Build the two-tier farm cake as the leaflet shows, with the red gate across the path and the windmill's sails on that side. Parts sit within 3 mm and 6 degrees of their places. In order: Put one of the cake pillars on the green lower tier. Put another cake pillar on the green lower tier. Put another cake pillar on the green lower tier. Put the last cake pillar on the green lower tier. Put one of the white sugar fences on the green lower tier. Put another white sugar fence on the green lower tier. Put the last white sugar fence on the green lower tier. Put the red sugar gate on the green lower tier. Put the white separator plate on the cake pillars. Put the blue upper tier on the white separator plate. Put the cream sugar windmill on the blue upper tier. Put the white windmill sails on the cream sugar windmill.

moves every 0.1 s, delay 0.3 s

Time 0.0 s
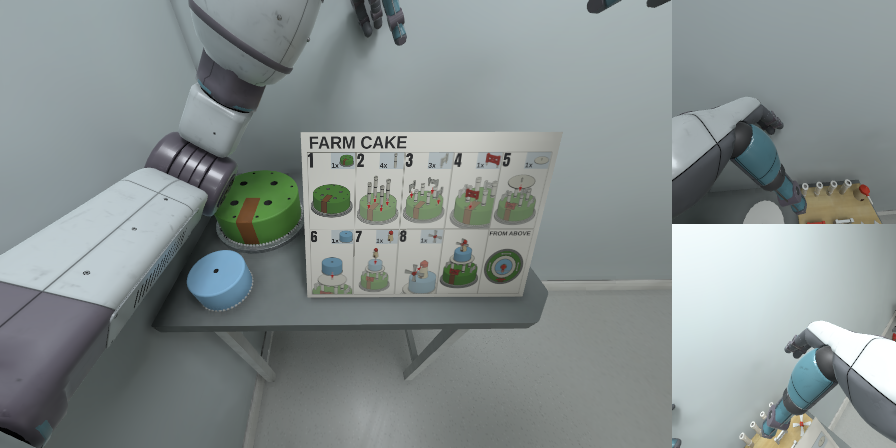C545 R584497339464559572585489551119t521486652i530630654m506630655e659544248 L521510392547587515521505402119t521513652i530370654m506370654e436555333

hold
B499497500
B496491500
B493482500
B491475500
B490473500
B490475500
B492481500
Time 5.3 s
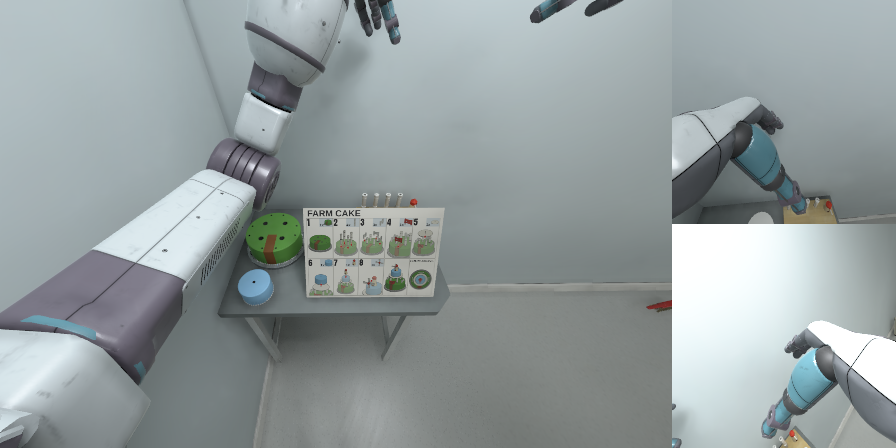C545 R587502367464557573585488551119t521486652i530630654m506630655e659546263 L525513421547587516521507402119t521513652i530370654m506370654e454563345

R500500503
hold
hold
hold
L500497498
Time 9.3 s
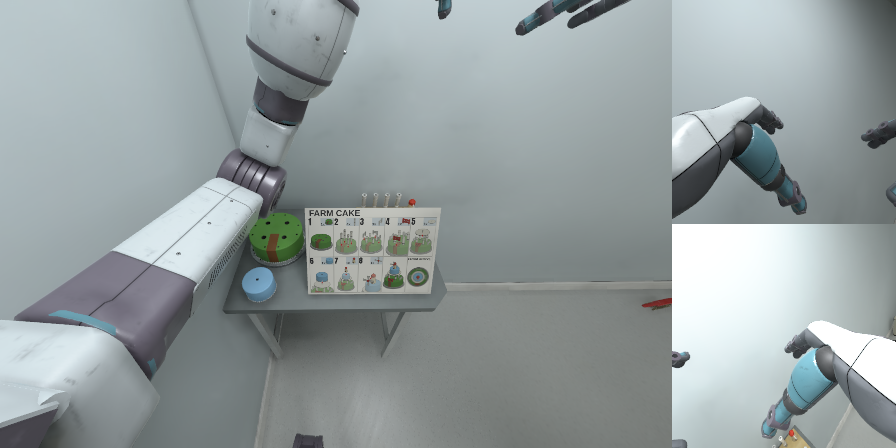C545 R588505372464558573585489551119t521486652i530630654m506630655e658546264 L550492396559574531468557424119t522514652i530370654m506370654e455568344

B500498502
B501495509
B502490518
B503484528
B504479537
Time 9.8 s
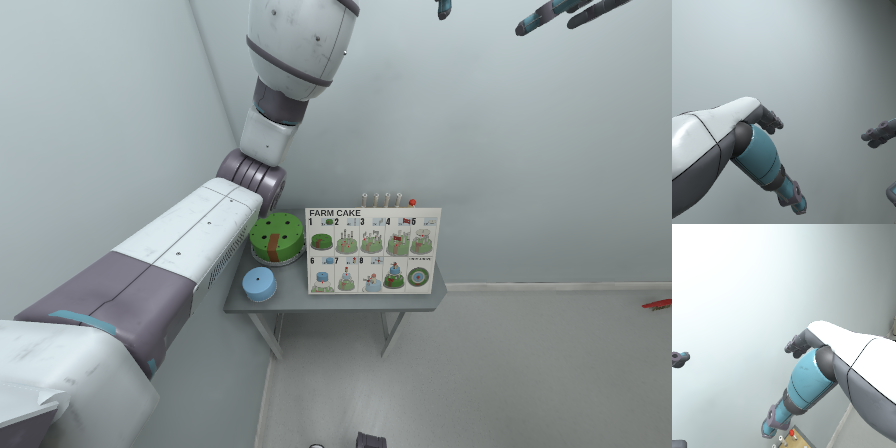C545 R588505372464558573585489551119t521486652i530630654m506630655e659546265 L550492396559574531468557424119t522514652i530370654m506370654e456568344

B505475544
B506471551
B507468557
B508465561
B508464563
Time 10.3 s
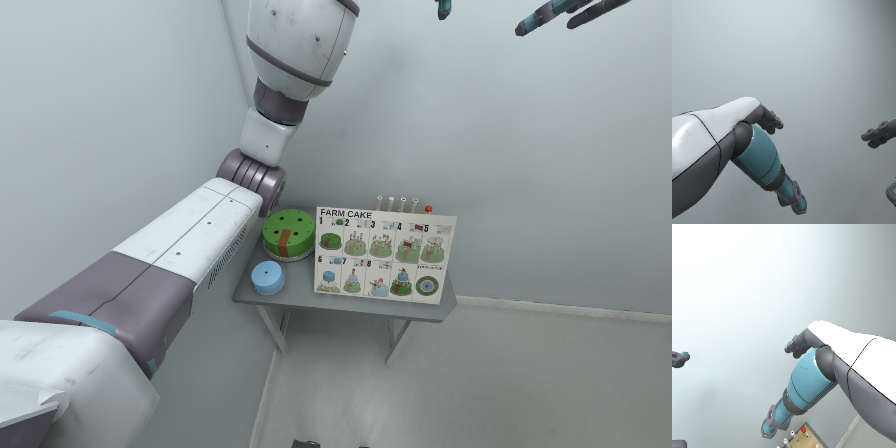C545 R588505372464558573585489551119t521486652i530630654m506630655e659546265 L550492396559574531468557424119t522514652i530370654m506370654e456568344

B508463565
B508463566
B508464565
B508466562
B507468558
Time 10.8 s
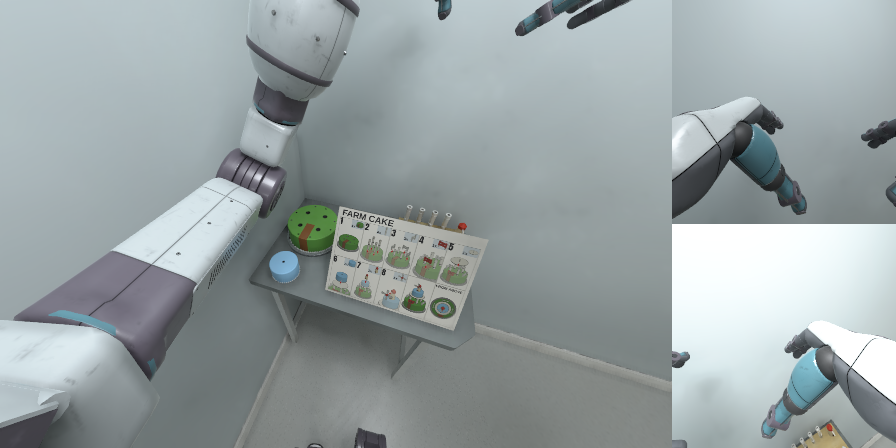C545 R588505372464558573585489551119t521486652i530630654m506630655e659546265 L550492396559574531468557424119t522514652i530370654m506370654e455568344

B507470553
B506473547
B504478539
B503483531
B502488522
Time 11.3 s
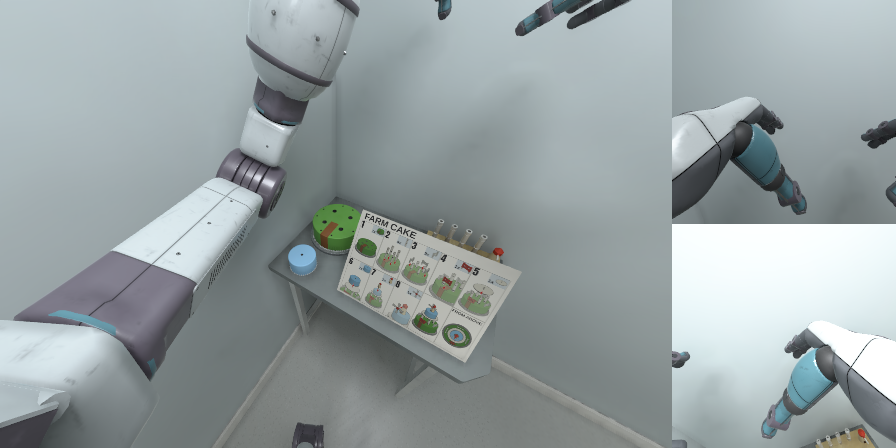C545 R588505372464559573585489551119t521486652i530630654m506630655e659546264 L550492396559574531468557424119t522514652i530370654m506370654e455568344

L497499499 B501493513
hold
hold
hold
hold
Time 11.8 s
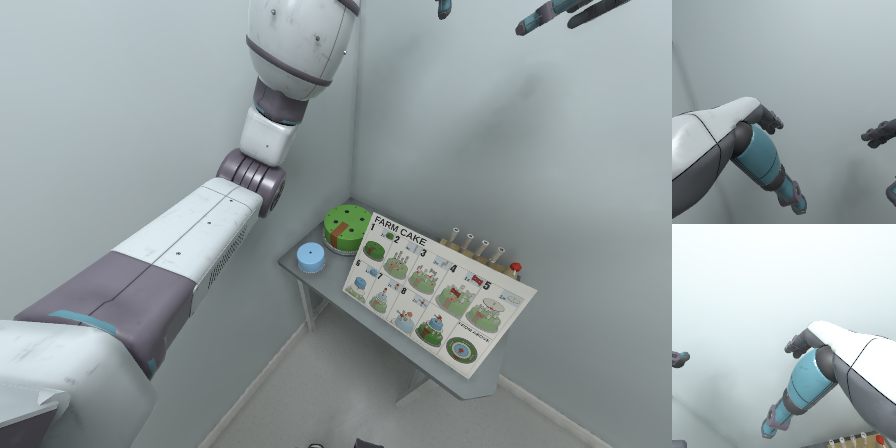C545 R588505372464558573585489551119t521486652i530630654m506630655e659546264 L550492396559574531468557424119t522514652i530370654m506370654e455568344

hold
hold
Ri499500500m500495500
Ri497500500m500471496
Ri494500499m501438475
